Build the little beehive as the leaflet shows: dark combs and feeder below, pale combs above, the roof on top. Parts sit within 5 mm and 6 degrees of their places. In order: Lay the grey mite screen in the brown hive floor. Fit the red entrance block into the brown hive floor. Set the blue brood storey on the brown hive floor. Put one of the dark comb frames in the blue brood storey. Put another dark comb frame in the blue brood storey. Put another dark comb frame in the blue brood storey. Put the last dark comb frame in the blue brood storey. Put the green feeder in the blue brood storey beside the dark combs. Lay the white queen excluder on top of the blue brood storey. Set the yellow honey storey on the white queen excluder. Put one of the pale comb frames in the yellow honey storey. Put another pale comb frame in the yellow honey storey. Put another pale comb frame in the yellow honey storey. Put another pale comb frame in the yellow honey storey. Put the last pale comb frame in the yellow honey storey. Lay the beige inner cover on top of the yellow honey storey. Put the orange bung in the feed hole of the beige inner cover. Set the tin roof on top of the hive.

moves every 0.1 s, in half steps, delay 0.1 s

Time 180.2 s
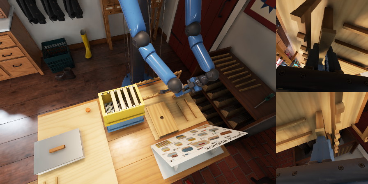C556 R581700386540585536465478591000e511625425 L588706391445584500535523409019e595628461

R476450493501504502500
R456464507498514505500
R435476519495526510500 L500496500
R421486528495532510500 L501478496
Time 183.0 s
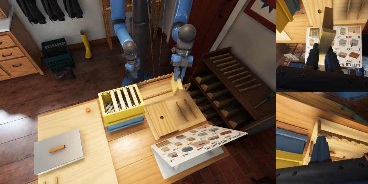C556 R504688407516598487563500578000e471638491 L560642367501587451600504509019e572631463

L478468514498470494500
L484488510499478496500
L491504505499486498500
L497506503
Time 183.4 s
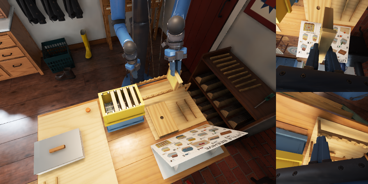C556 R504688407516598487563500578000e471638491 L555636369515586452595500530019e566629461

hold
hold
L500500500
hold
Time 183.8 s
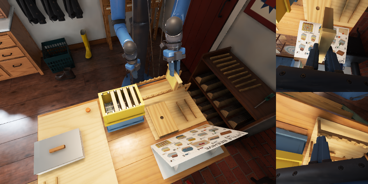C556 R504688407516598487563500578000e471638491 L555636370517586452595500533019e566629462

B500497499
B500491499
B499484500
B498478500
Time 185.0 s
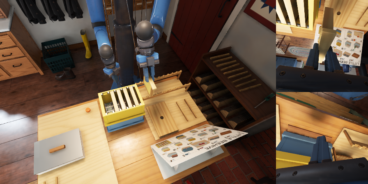C556 R469688396516598487563500578000e439638481 L519637359516586452595500532019e533629451

B496448500
B496449500
B497450500
B497453500
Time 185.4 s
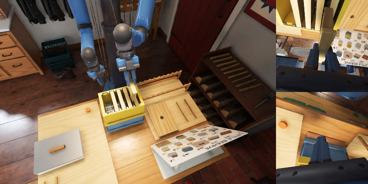C556 R446688389516598487563500578000e417638474 L496636352516586452595500532019e511629445

B497456499
B497460499
B498465500
B498470500
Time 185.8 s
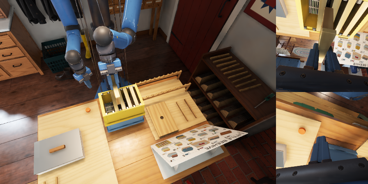C556 R428688383516598487563500578000e398638468 L478637346517586452595500532019e492629439

B498475500
B499482500
B499488500
hold
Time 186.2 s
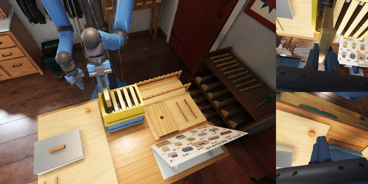C556 R418688380517598487563500578000e387638465 L468636343517586452595500532019e481629435

hold
hold
hold
hold
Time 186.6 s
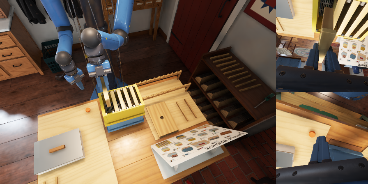C556 R418688381516598487563500578000e386638465 L469636343516586452595500532019e480629435

hold
L492512494
L490524491
L494526494
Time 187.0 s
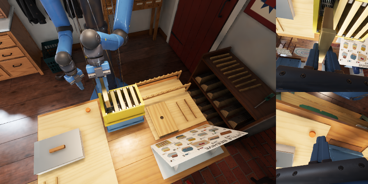C556 R418688380516598487563500578000e386638465 L467639342516586452595500532019e480629435

L499524498
L500516500
hold
hold
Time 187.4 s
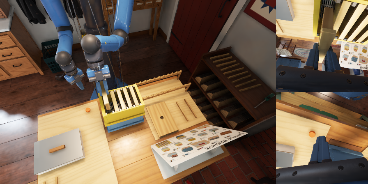C556 R418688381516598487563500578000e386638465 L467643342516586452595500532019e480630436

hold
hold
hold
hold
L501498502
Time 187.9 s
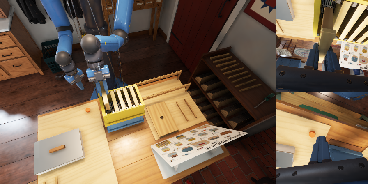C556 R418688380516598487563500578000e386638465 L467643342516586452595500532019e480630436

hold
hold
hold
L503524501498498501500
L506552500
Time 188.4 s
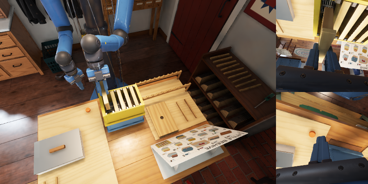C556 R418688380516598487563500578000e386638465 L467643342516586452595500532019e480630437

L506578498497500499500
L502590499496500499500
L500580500
L500558500
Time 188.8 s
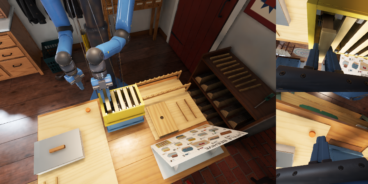C556 R418688381516598487563500578000e386638465 L468661342517585450594500533019e482633443

L498534501497500499500
L498514501
L499504503
L499502504
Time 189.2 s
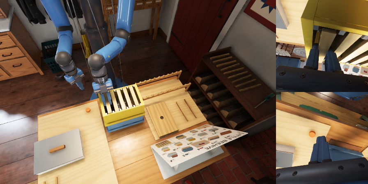C556 R418688380516598487563500578000e386638465 L467668341518584449594500533019e483635445

L499504504503500501500
L499508503505500502500
L500508500
L502508499503500501500
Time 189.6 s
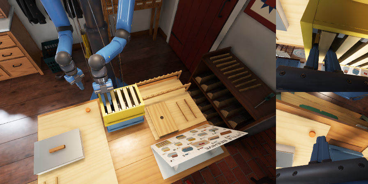C556 R418688381516598487563500578000e386638465 L467669342517586451594501533019e483635445

hold
hold
L500500500500500500510
L500500500500500500505
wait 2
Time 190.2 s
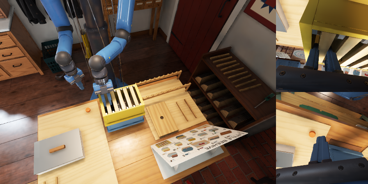C556 R418688381516598487563500578000e386638465 L467670342516586452594501533019e483634445

L500496500
L500476500
L503456497
L509452484498492505500
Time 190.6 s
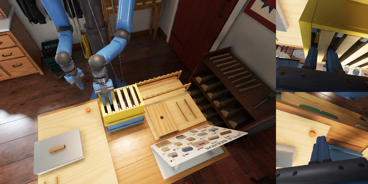C556 R418688381516598487563500578000e386638465 L468668342516586452594501533024e483634444

L518458468494486508500
L531462451492478513500
L539462437490472519540
L541464437490472520540
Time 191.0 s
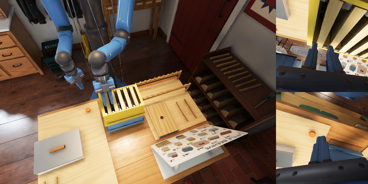C556 R418688381516598487563500578000e386638465 L472658335516585450590508542024e483631438

L543468442490472520540
L546474450490470520540
L547478454490470520529
L549484459490470520500
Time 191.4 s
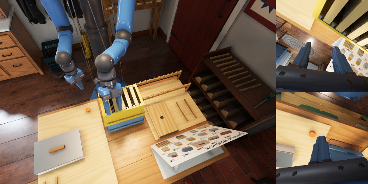C556 R418688380516598487563500578000e386638465 L481651322514584447576526560060e486626428

L551488465491472522500
L553494469493472522500
L550500474493470522500
L550504478493470522500
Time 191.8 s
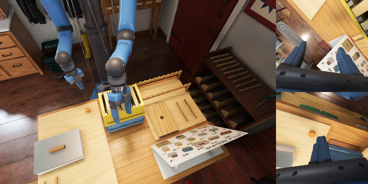C556 R418688381516598487563500578000e386638465 L492649313512583445555540573075e490622422

L549510483493472522500
L548516487493472522500
L548518491495472521500
L547522496495472523500
